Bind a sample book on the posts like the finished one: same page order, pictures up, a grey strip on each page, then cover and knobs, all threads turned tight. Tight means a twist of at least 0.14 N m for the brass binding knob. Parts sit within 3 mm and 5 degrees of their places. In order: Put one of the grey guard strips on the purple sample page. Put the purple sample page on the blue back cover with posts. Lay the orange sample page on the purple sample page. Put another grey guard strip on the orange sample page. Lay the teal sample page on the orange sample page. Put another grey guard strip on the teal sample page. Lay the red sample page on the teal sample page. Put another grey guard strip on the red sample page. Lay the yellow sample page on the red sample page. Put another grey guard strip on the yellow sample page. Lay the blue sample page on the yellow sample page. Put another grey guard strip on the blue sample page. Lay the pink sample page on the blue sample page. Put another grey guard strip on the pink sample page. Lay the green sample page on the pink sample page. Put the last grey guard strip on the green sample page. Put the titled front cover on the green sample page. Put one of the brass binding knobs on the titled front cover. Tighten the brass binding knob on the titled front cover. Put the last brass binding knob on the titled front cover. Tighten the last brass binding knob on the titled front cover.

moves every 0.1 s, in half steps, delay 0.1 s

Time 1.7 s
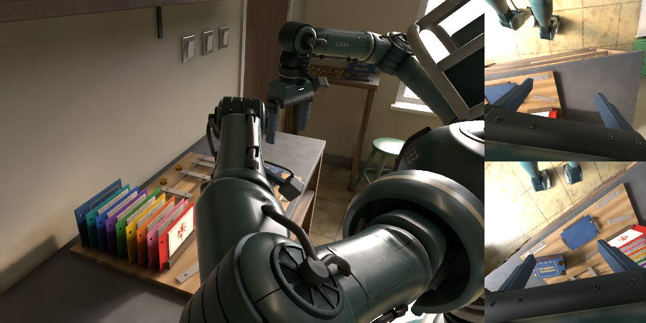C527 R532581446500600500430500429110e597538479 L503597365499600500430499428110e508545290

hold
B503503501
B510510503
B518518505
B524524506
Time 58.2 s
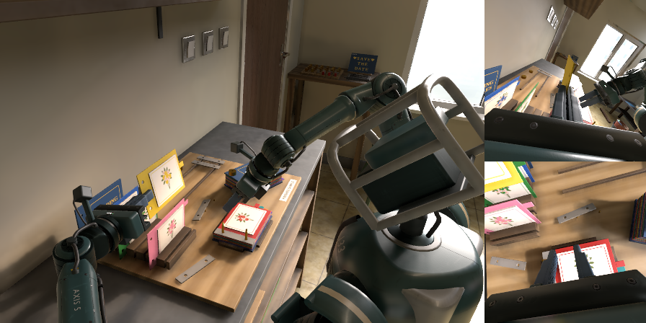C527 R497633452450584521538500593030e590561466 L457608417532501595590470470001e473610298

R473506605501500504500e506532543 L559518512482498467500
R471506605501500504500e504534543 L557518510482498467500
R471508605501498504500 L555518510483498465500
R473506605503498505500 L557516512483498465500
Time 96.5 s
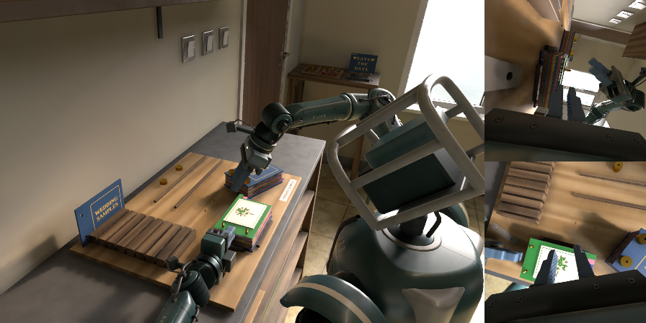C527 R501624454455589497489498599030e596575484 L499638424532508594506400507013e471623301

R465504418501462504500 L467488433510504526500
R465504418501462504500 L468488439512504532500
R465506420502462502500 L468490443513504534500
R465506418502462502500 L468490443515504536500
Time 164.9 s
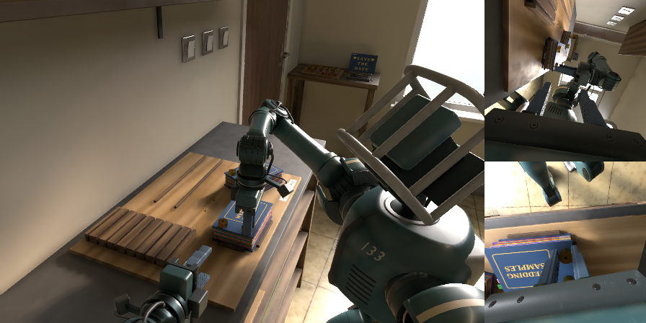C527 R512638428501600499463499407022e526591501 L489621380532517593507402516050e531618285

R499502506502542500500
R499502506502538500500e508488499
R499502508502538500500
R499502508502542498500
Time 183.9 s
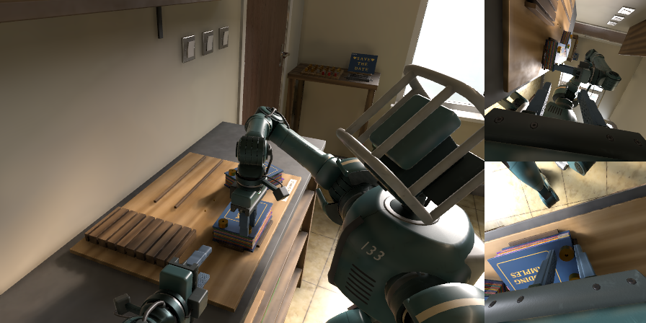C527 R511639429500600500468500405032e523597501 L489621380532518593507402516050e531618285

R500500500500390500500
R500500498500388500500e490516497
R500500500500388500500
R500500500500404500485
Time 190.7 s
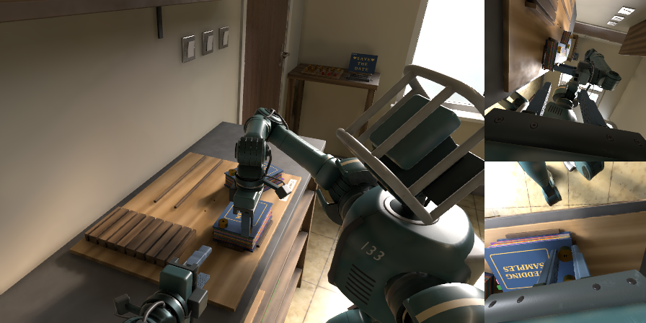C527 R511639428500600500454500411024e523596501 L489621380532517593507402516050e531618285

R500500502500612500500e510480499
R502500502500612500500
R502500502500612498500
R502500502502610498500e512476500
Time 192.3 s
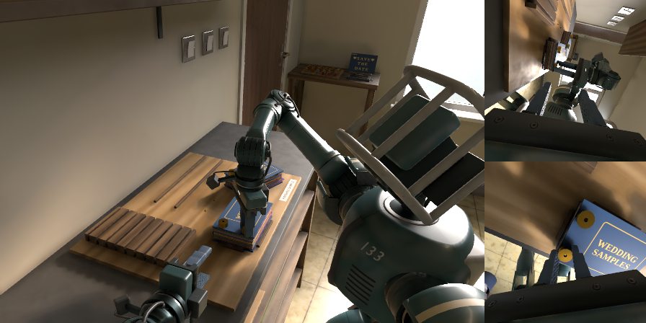C527 R510639428500600500479500598024e531583500 L488621380532517593506402516050e531618285

R504500503500556498500
R504500503502556498500
R504500503500554498500e511484495
R504500503500554498500
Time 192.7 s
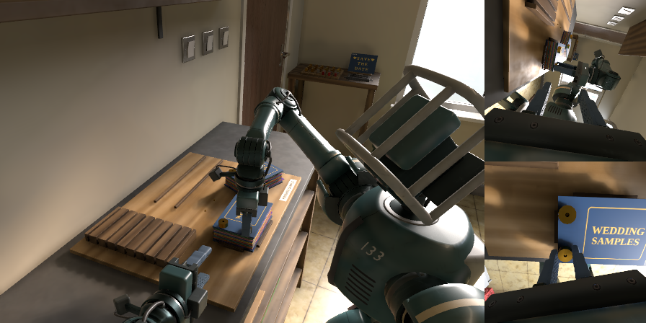C527 R510639428500600499521501598024e532581500 L488621380532517593507402516050e531618285

R504500503502554498500
R504500503500554498500
R504500503500556498500
R504500503502556498500
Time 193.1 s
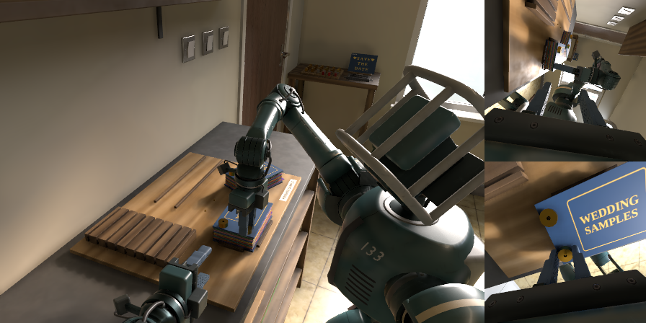C527 R510639428500600499559500581024e534578499 L488621380532517593507402516050e531618285

R502500502502554498500
R502500502500554498500e511482493
R502500502500556500500
R502500502502554500500
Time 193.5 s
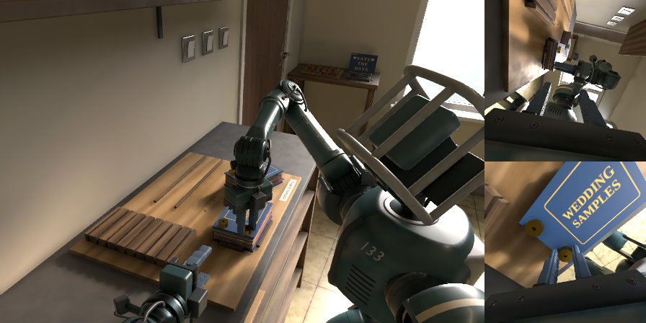C527 R510639428500600499583500555024e535576498 L488621380532518593507402516050e531618285

R502500500502540498504
R502500500500526498500
R502500500500520500504
R502500500500518500500
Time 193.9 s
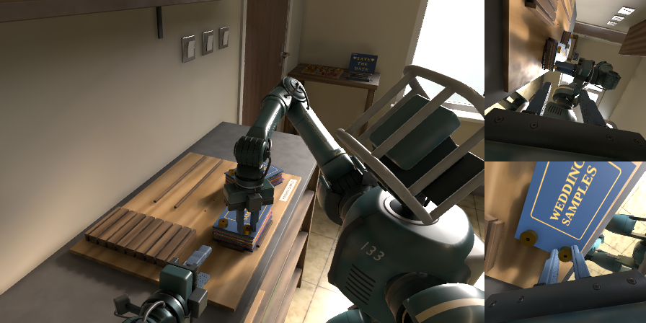C527 R511639428501600500595500531023e537573497 L488621380532518593507402516050e531618285

R500500500500498500500
R500500500500490500500
hold
hold
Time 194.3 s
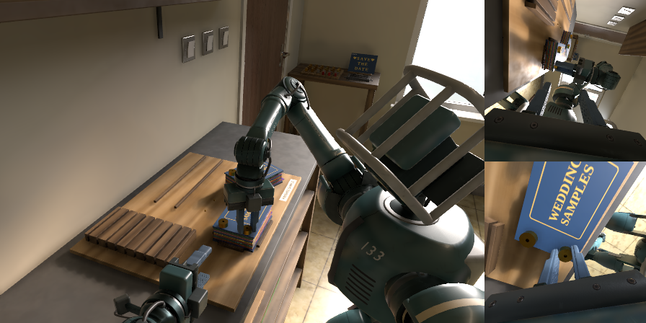C527 R511639428500600500596500529022e537573497 L489621380532518593507402516050e531618285

hold
R500500500500512500500
R500500500500524500500
R500500500500518500500
R500500500500508500500
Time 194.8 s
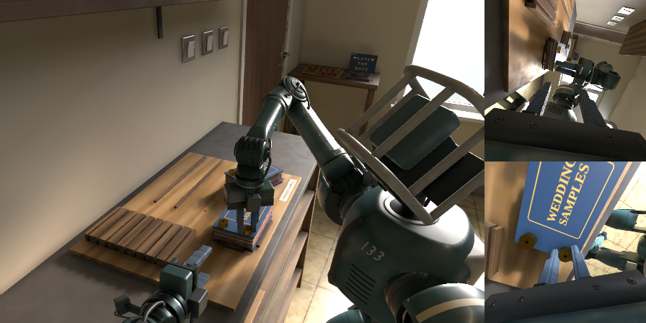C527 R511639428500600500598500520022e537573497 L489621380532518593507402516050e531618285

hold
hold
hold
R500500500500502500511
hold
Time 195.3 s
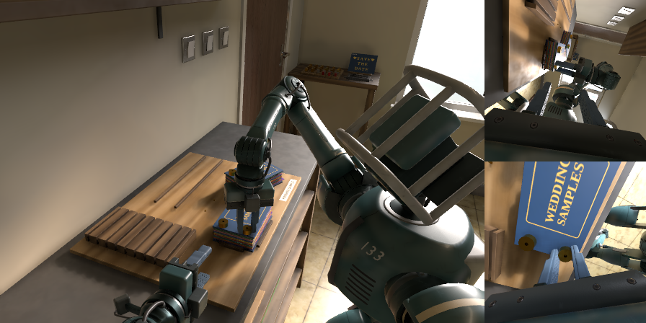C527 R511639428500600500598500519022e537573497 L488621380532518593507402516050e531618285

hold
hold
R500490500
R500472500
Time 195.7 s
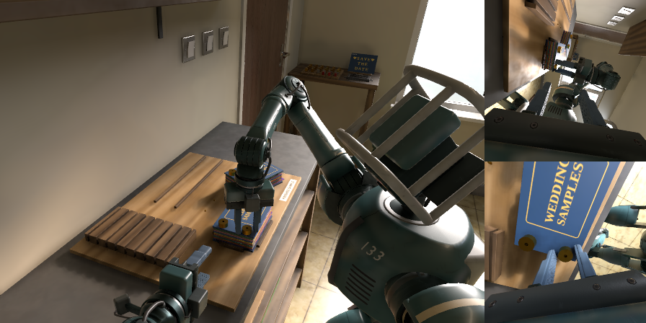C527 R511639428500600500598500518033e537573497 L489621380532518593507402516050e531618285

R499460520502500502517
R498458556503500507500
R498464585503500510500
R496474598505500511500e546556575
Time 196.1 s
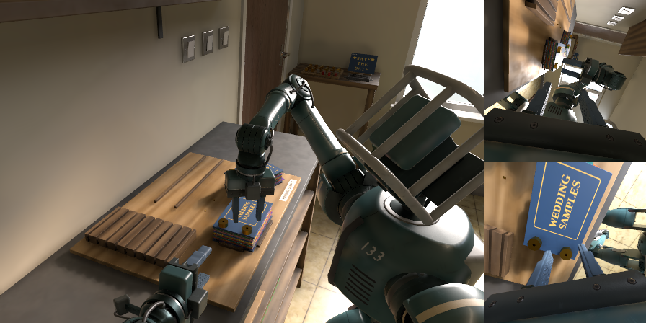C527 R510632434498600501598502518050e542573501 L488621380532517593507402516050e531618285

R495480604507500511500
R495482604507500511500
R497482605506500513500e544576557
R497482607506500513500e541582550
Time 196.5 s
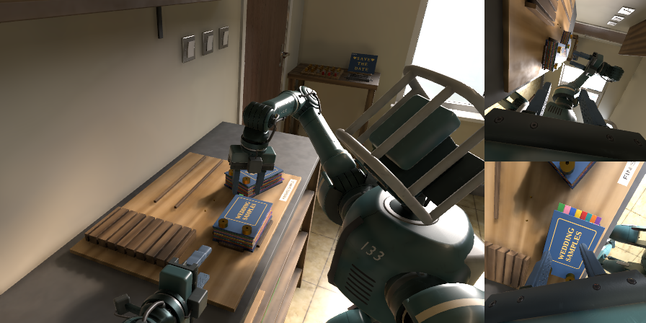C527 R510626459488599504598511518050e555591520 L489621380532517593507402516050e531618285

R495482604506500513500
R495480602506500513500
R497484591507500509500
R496488568505502507500
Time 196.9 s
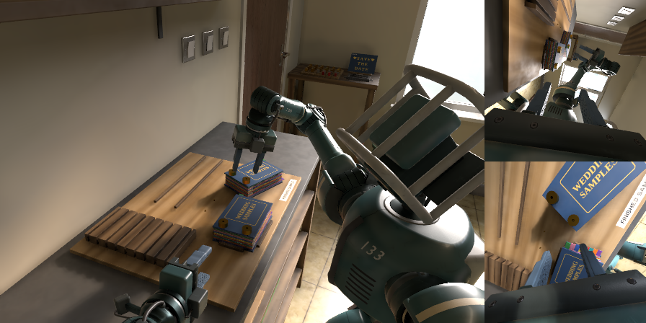C527 R509622481479598507596519519050e563606527 L489621380532518593507402516050e531618285

R496494540503502505500e519516507
hold
R499498504
R500500500
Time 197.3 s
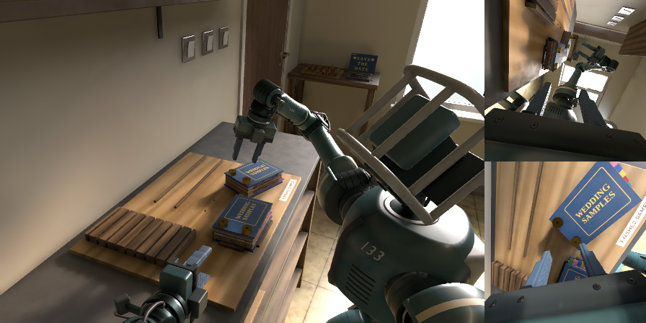C527 R509621488477597508596522518050e566608528 L489621380532518593507402516050e531618285

hold
hold
hold
hold
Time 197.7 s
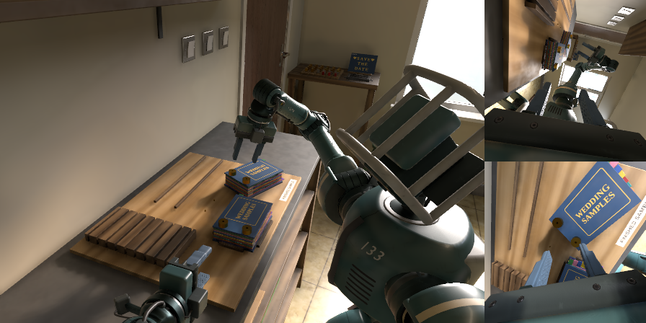C527 R509621488477597509596521519050e566608528 L488621380532518593507402516050e531618285

hold
hold
hold
hold
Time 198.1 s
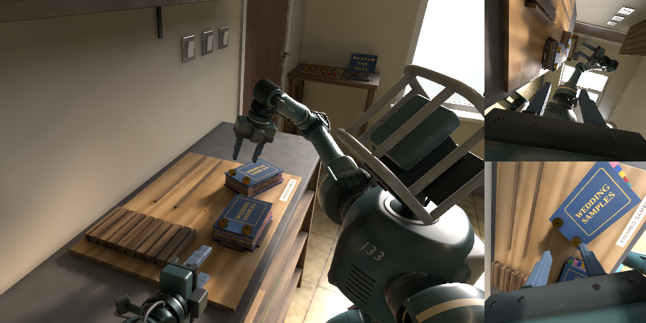C527 R509621488477597509596521519050e566608528 L489621380532518593507402516050e531618285

done
